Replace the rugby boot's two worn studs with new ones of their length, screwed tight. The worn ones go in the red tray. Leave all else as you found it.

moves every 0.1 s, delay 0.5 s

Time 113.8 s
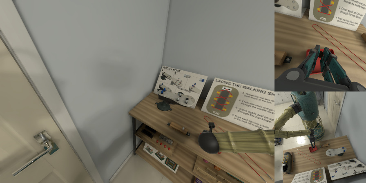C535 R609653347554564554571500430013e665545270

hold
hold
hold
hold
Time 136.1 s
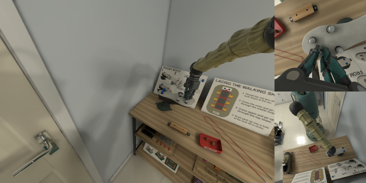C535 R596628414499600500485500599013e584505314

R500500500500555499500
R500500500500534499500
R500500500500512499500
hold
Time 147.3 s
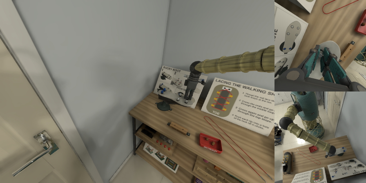C534 R596627415499600500449500414013e620521307

R501500500500557499500
R501500500500557499500e468487506
R501500500501557499500
R501500500501558499500
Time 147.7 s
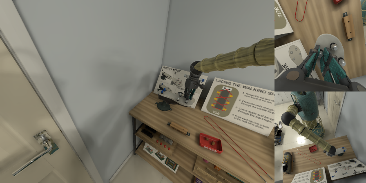C535 R596627414499600500401499483013e610514309

R501500500500558499500e464493507
R501500500500557499500
R501500500500557499500
R501500500500558499500
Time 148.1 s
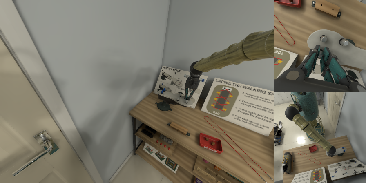C535 R596628414499600500424499565013e598508311

R500500500500558499500e463500507
R500500500500559499500
R500500500500559499500
R500500500500558499500
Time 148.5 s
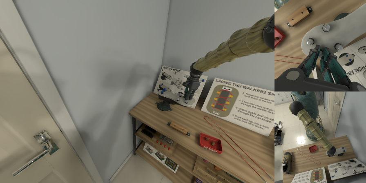C535 R596628414499600500500500600013e583505314

R500500500500545499514e472505505
R500500500500523499509
R500500499500506499500
hold
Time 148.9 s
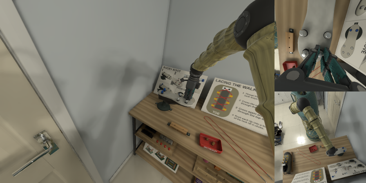C535 R596628414499600500577501564014e568505317

R499500500
hold
hold
hold
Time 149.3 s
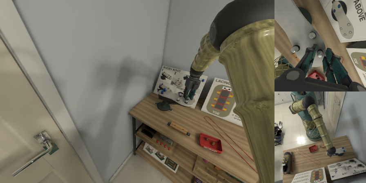C535 R597628414499600500600501507026e557507319

hold
R500493500
R500485500500500500514
R500471498501500500500
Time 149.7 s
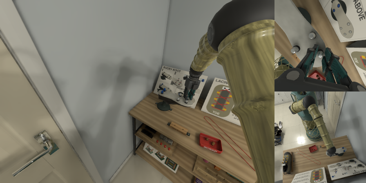C535 R596628414500600500600500507023e556507319

R499462496503500499517
R498464490509500498500
R496474484515500497505
R496481480518500496500
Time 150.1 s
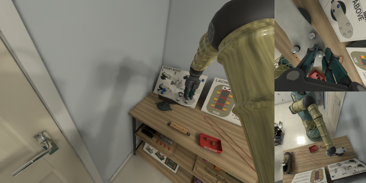C535 R596626414500600500600500507024e556506319

R496484480518500496505
R496486481518500496500e506467461
R496488482518500496505e513469462
R496487481518500497500e518472463
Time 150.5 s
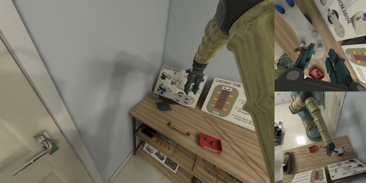C535 R596612411502599510600497507050e553497312

R496487481518500497505
R496488481518499496500
R496488482518499496500
R497490486514500498500
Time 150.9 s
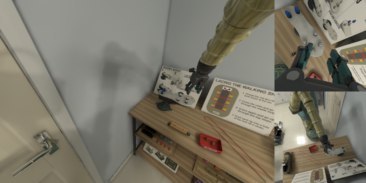C535 R594605403508593537599489504060e552481295

R498493491509500499500
R498497497504500499500
R499500499501500500505
R499500500500500500500
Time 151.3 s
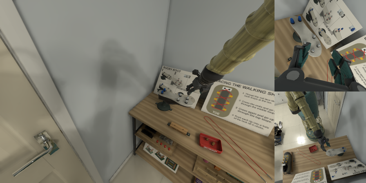C535 R592600395513579561599483501068e562470279

hold
R500500500500500500497
hold
hold
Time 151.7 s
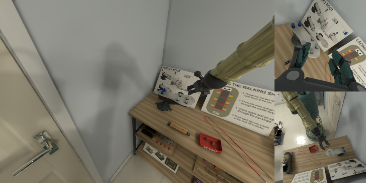C535 R592597391515571569598481499068e572467271

hold
hold
hold
hold
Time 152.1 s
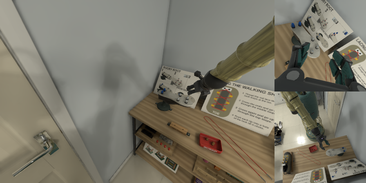C535 R592598391515570569598481498070e573467271

hold
hold
hold
hold
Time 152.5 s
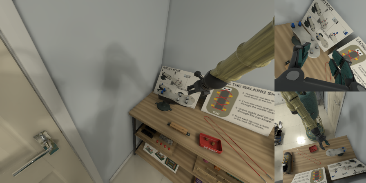C535 R592598391515571569598481499070e573467271

hold
hold
hold
hold
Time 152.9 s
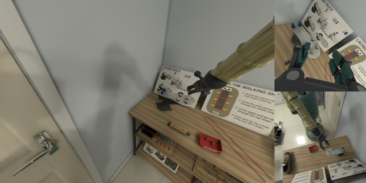C535 R592598391515571569598481499070e573467271

done
